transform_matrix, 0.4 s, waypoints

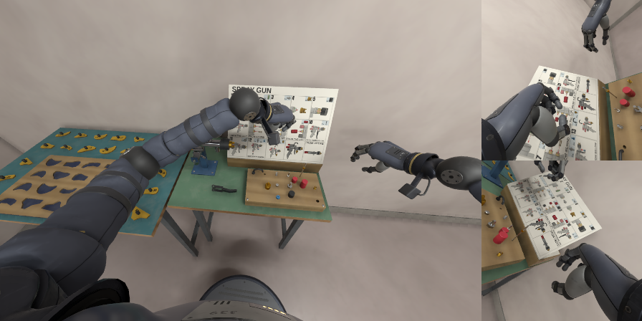R 546 -362 972, 41 1 -91, 72 61 33, 30, tips 15 24 125, 24 69 126, 6 69 125, -10 40 66, -22 39 59. L 586 -70 1048, 37 -9 -93, -49 83 -27, 5, tips 17 -32 106, 18 -61 108, 6 -43 74, -10 -40 66, -21 -39 60. Base. Camera 129 9 1394, 67 8 -74, 12 -99 0
right matrix: -0.554 0.723 0.413 0.546 0.796 0.605 0.010 -0.362 -0.243 0.334 -0.911 0.972; gripper: 0.030; thumb: 0.015 0.024 0.125; index: 0.024 0.069 0.126; middle: 0.006 0.069 0.125; ring: -0.010 0.040 0.066; little: -0.022 0.039 0.059
left matrix: -0.790 -0.492 0.365 0.586 -0.556 0.827 -0.089 -0.070 -0.258 -0.273 -0.927 1.048; gripper: 0.005; thumb: 0.017 -0.032 0.106; index: 0.018 -0.061 0.108; middle: 0.006 -0.043 0.074; ring: -0.010 -0.040 0.066; little: -0.021 -0.039 0.060
base: 0.000 0.000 0.000

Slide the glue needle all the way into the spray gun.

right matrix: -0.554 0.722 0.413 0.546 0.796 0.605 0.010 -0.362 -0.243 0.335 -0.911 0.972; index: 0.023 0.070 0.126; little: -0.021 0.039 0.060
left matrix: -0.764 -0.163 0.625 0.581 -0.293 0.950 -0.111 -0.142 -0.575 -0.268 -0.773 1.019; thumb: 0.018 -0.032 0.106; index: 0.017 -0.061 0.108; middle: 0.006 -0.044 0.075
